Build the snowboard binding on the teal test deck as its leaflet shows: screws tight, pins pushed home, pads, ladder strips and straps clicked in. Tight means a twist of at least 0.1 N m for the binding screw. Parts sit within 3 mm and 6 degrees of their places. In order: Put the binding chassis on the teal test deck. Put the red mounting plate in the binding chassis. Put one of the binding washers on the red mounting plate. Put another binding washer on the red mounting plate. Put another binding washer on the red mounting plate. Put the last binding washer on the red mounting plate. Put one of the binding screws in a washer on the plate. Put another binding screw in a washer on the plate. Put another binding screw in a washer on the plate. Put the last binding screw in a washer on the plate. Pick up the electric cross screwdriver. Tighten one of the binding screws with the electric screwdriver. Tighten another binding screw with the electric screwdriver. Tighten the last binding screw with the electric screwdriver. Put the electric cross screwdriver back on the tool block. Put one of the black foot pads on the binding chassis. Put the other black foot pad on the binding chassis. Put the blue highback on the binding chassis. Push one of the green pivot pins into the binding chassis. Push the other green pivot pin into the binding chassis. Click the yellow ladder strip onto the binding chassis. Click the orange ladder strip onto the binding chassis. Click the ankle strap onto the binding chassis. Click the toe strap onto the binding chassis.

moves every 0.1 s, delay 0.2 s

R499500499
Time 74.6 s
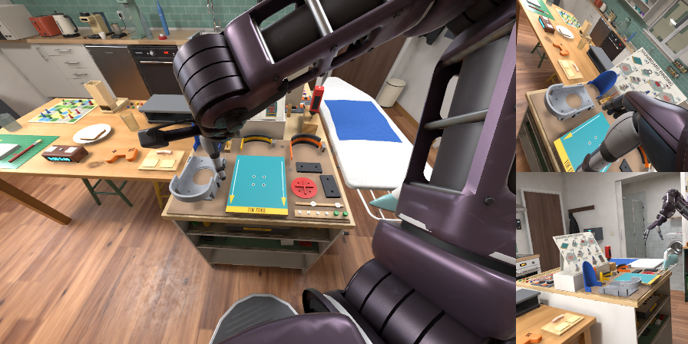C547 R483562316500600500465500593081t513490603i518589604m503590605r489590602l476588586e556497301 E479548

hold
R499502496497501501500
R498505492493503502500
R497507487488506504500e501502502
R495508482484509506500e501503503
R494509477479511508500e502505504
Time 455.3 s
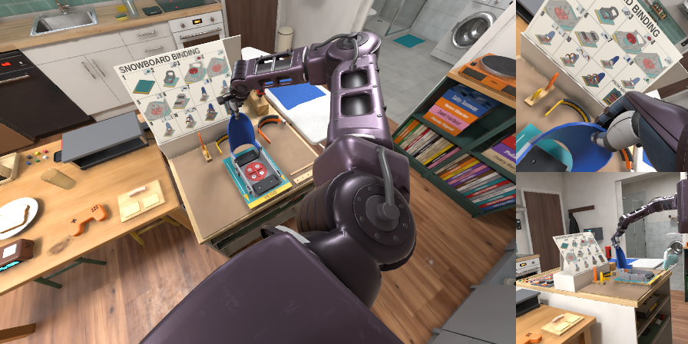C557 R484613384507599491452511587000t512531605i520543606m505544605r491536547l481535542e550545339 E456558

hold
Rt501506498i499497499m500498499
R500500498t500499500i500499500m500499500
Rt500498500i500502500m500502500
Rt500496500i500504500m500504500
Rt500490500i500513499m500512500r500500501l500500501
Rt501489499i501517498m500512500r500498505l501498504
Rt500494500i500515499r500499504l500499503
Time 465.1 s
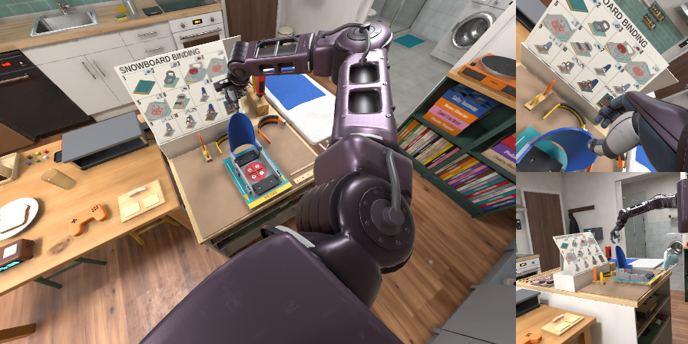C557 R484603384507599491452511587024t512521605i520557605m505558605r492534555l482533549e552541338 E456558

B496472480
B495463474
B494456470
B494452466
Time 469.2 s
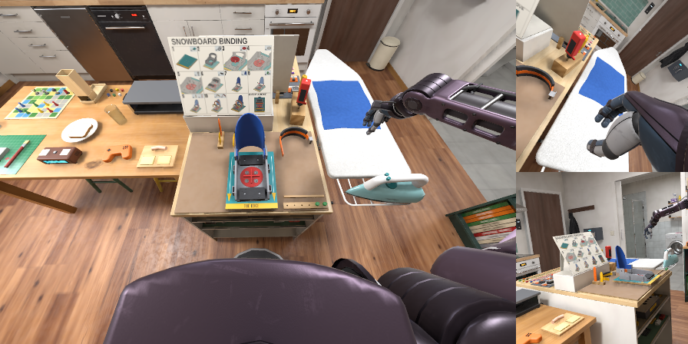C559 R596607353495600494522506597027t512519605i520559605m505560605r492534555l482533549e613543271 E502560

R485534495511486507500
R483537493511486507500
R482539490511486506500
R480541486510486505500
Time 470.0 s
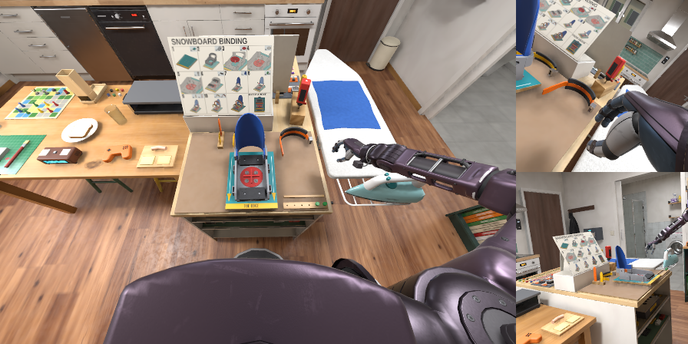C559 R581639346476596517483479596028t512519605i520559605m505560605r492534555l482533549e614561266 E502560

R481525467500500496500
R482521463497503494500
R481516459494507493500
R483511457492510491500e499511477
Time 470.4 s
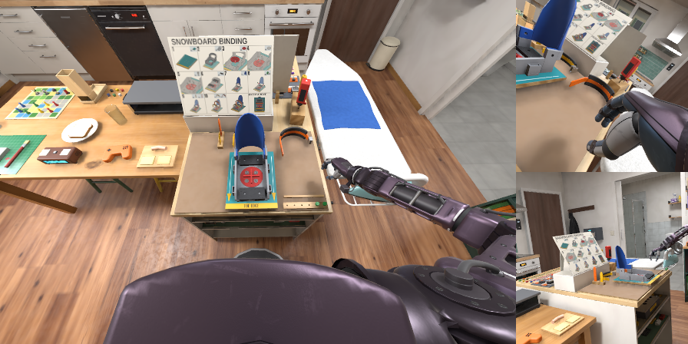C559 R572651334478596518479478595028t512519605i520559605m505560605r492534555l482533549e613578255 E502560

R485506459490511490500
R488502464490511490500
R491500471491510492500
R493500479493507494500
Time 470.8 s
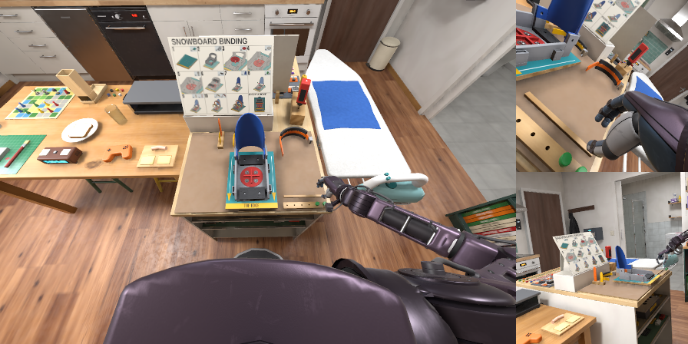C559 R566655316492599508491492599028t512519605i520559605m505560605r492534555l482533549e613583245 E502560

R496500489496504497500
R498500497
hold
hold
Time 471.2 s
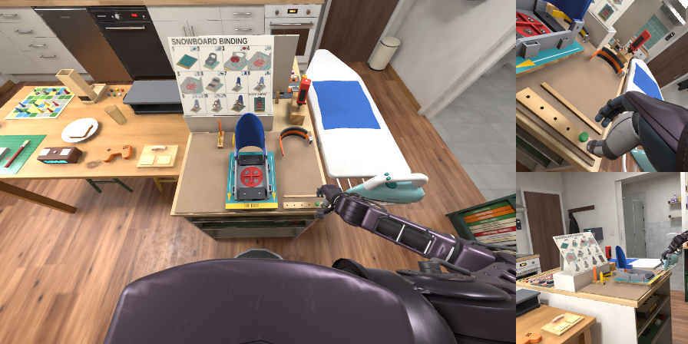C559 R564655308500600501500499600028t512519605i520559605m505560605r492534555l482533549e612585244 E502560

hold
hold
R499500501
R499501501
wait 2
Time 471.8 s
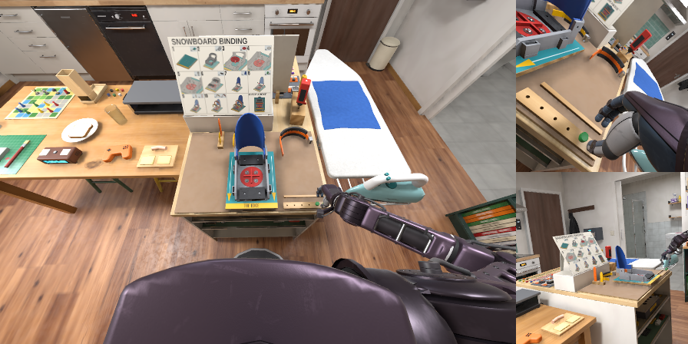C559 R564655309500600500500500600028t512519605i520559605m505560605r492534555l482533549e612585244 E502560

R499508500500499499500
R498516500
R498518499
R499515499
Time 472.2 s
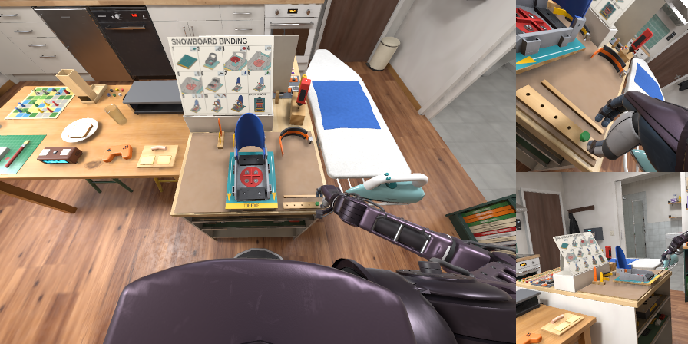C559 R564657309500600500499500600028t512519605i520559605m505560605r492534555l482533549e611586244 E502560

R499513500
R499510500
R499506500
hold
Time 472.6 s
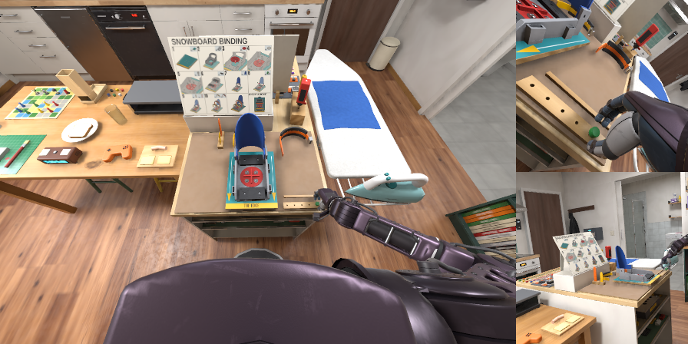C559 R564664309500600500499500600028t512519605i520559605m505560605r492534555l482533549e609590243 E502560

hold
Rt500507500i500495500m500495500
hold
Rt500507500m500495500
Rt500506500i500495500m500495500
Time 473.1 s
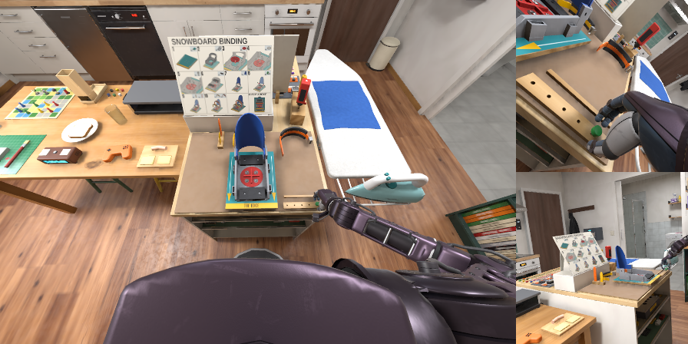C559 R564665308500600500499500600027t512520605i520559605m505559605r492534555l482533549e608591243 E502560

Rt500506500i500495500m500495500
Rt500506500i500495500m500495500
Rt500502500i500495500m500495500
Rt501506498i499498499m500498499
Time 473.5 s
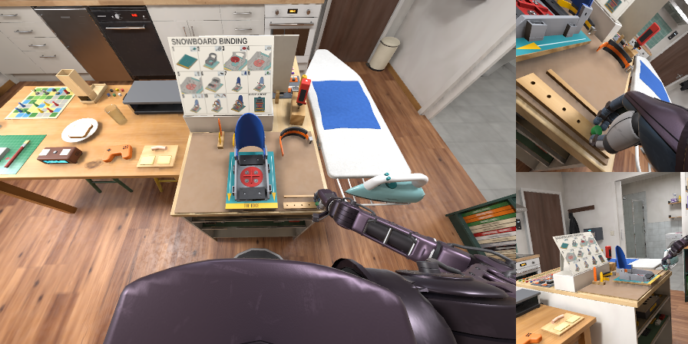C559 R564665308500600500499500600012t512528605i520552605m505553605r492534555l482533549e609591243 E502560

Rt501511496i499497499m500497498r500500499l500500499
Rt502517494i498495498m500495497r500500497l500500498
Rt501515495m500494497l501500498
Ri498492497m500492497l501500498
